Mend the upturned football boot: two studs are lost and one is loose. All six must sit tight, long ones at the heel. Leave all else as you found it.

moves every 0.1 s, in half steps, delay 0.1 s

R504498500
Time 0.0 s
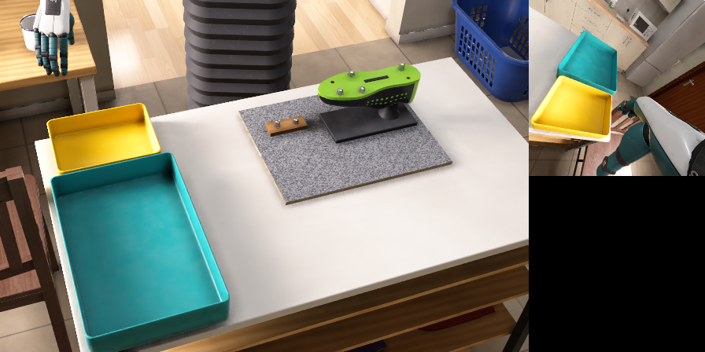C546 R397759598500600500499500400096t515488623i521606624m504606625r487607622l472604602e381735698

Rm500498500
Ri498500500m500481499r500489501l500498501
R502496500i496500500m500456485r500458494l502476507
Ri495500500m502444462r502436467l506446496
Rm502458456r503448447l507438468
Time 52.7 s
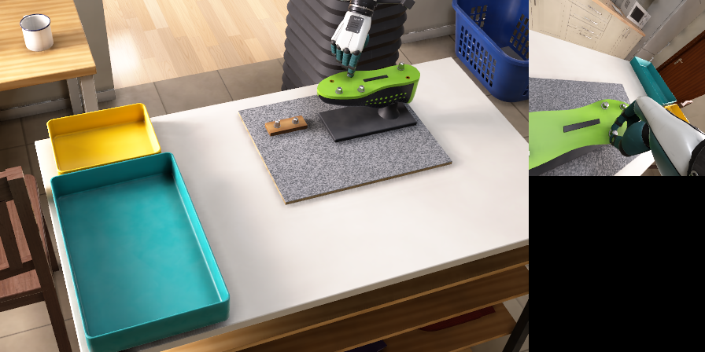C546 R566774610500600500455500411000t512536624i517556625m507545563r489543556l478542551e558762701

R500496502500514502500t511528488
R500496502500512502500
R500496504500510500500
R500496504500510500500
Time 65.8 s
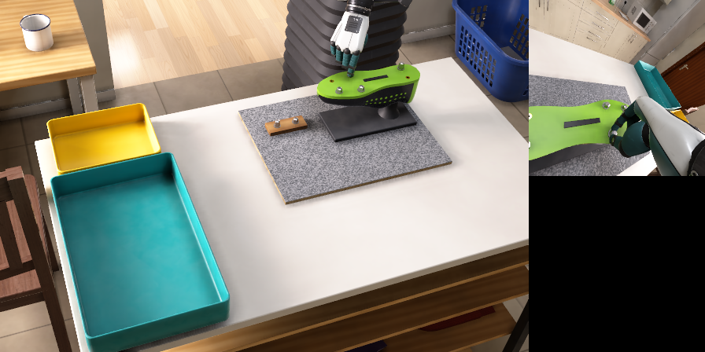C546 R566774610500600500464500407000t512536624i516556625m506545563r490543556l478541551e555762702

Rt509532485i506469483
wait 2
R500496504500504502500
R500496504500508502500t510532485
R500496504500510500500
R500496504500510500500
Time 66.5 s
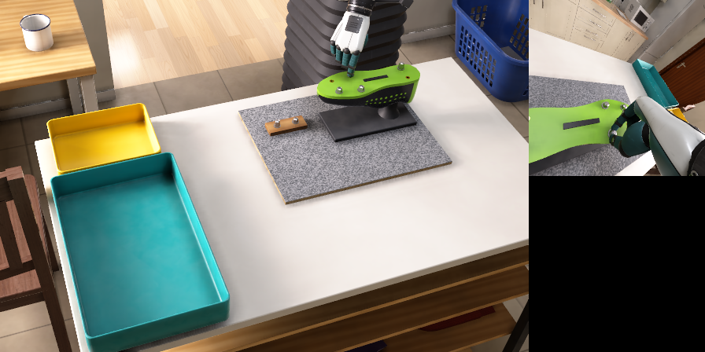C546 R566774610500600500461500408000t513536624i517556625m506545563r490543556l478541551e557762702

hold
hold
hold
R500496504500504500500t511533484i506469483
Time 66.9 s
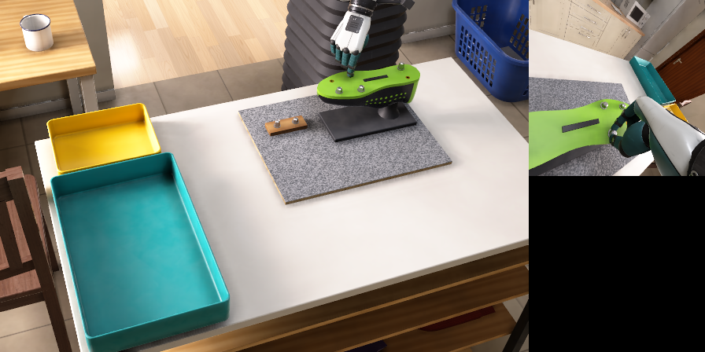C546 R566774610500600500458500409000t513536624i517556625m506545563r490543556l478541551e557762702

R500496504500508500500
R500496504500512500500
R500496504500510500500
R500496504500506500500
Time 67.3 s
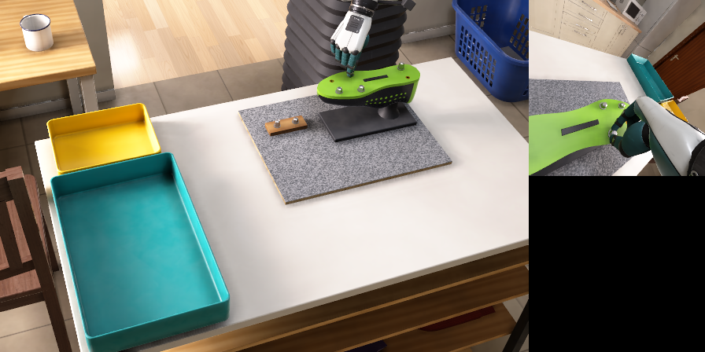C546 R566774610500600500453500412000t512536624i517556625m506545563r490543556l478541551e559762701

Rt513533484
R500496504500502500500
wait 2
R500496504500504500500t514533484
R500496504500508500500
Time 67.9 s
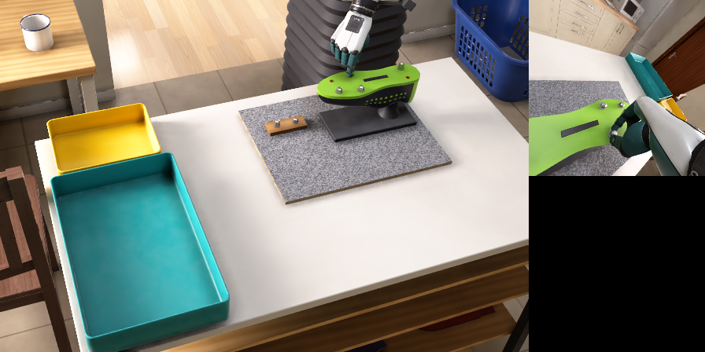C546 R566774610500600500451500413000t512536624i517556625m506545563r490543556l478541551e559761701

R500496504500510500500
R500496504500510500500
R500496504500508500500t515533484i506470484
hold
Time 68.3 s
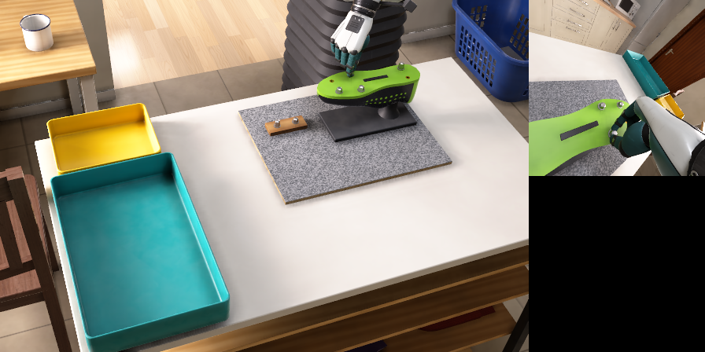C546 R566774610500600500446500416000t512536624i517556625m506545563r490543556l478541551e560761701

hold
R500496504500504500500t516533483
R500496504500508500500
R500496504500512500500
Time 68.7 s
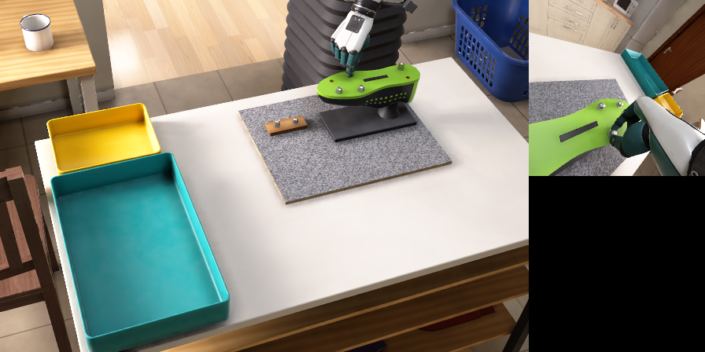C546 R566774610500600500445500417000t512536624i517556625m506545563r490543556l478541551e561761701

R500496504500512502500
hold
hold
hold
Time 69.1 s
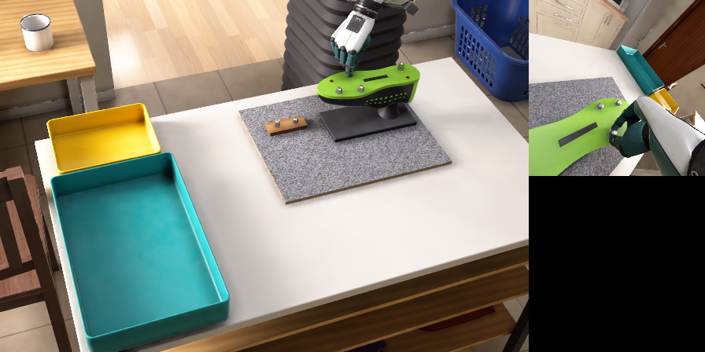C546 R566774610499600500440499420000t513536624i517556625m506545563r490543556l478541551e562760700

R500496504500504500500t517534483
R500496504500508500500
R500496504500512500500
R502496504500512500500
hold
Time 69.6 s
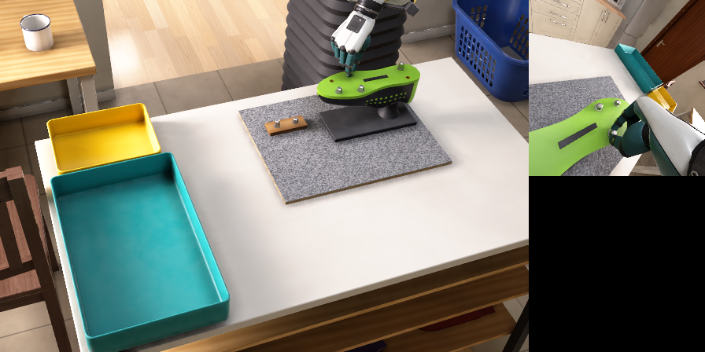C546 R565774610500600500436499423000t512536624i517556625m506545563r490543556l478541551e563760700

hold
R500496504t514526488i504477489
Rt506509497i501492497
R500494504500500500500t500499500i500501500
R500494504500498500500t501497500i500503500
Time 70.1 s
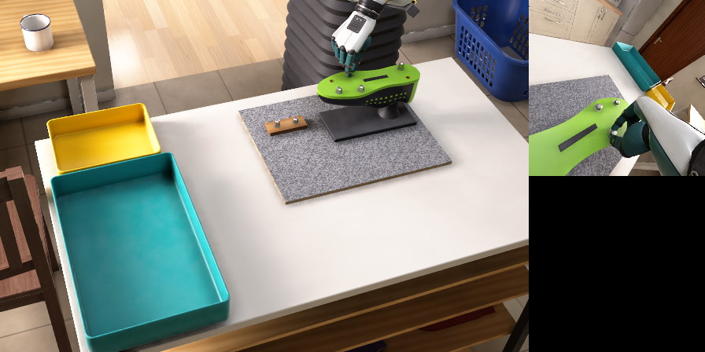C546 R566774610500600500435500424001t511535624i517557626m506545563r490543556l478541551e563760700

Rt501495500i499505500
Rt503492500i499509499m500498504r500499502l500500503
Ri498509499m500499504r500498506l500499503
Rt502497501i499505500m500499507r500499504l501498506
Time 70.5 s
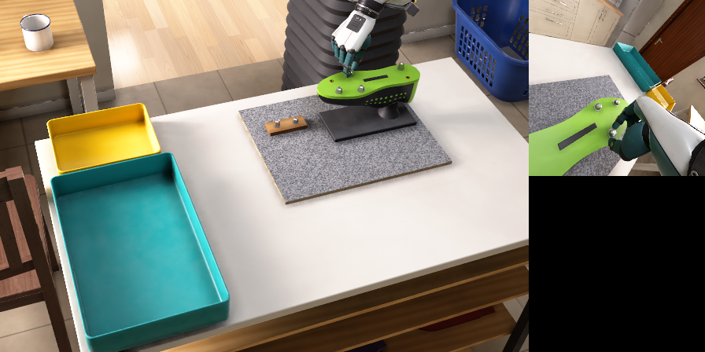C546 R565773610500600500436500423012t513528624i516565625m506544566r490542558l478541553e563760700

Ri499501500m500500504l500499504
Rt501501500m500498505r500498503l500500503
Rt501501500m500499504r500498504l500500502
R500488504i500499500
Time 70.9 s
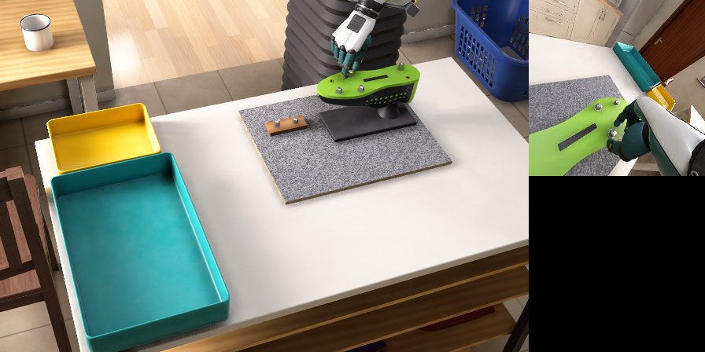C546 R566773610500600500436500423012t515528624i515567625m506542571r490540563l478540557e563760700

R500476502r500500502
R486464497500494500500m500501502l501500501
R463462489500486500500r500501501
R434466480500478500500
